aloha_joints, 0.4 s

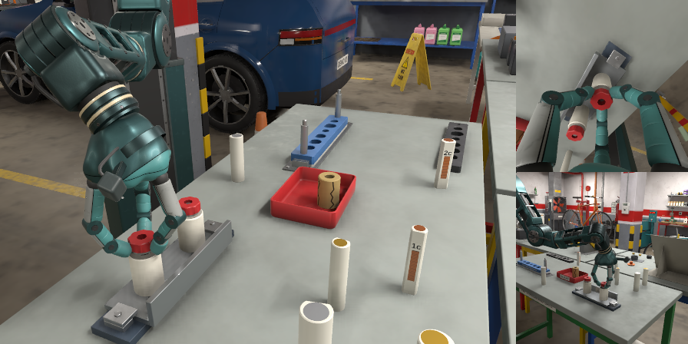R joints 45 27 78 37 -89 114, 458 -286 948, -1 0 -100, -90 -43 0, 28, tips 0 -22 152, 19 11 151, -19 11 151. Torso joints 803. Base. Camera 894 -466 1246, -69 59 -42, 66 75 -2
[0.789, 0.466, 1.355, 0.652, -1.560, 1.989, 0.19, 0.000, -0.022, 0.152, 0.019, 0.011, 0.151, -0.019, 0.011, 0.151, 0.803, 0.000, 0.000, 0.000]

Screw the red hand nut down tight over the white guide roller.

[0.698, 0.337, 1.566, 0.227, -1.235, 2.804, 0.09, 0.000, -0.016, 0.149, 0.012, 0.007, 0.148, -0.012, 0.007, 0.148, 0.803, 0.000, 0.000, 0.000]
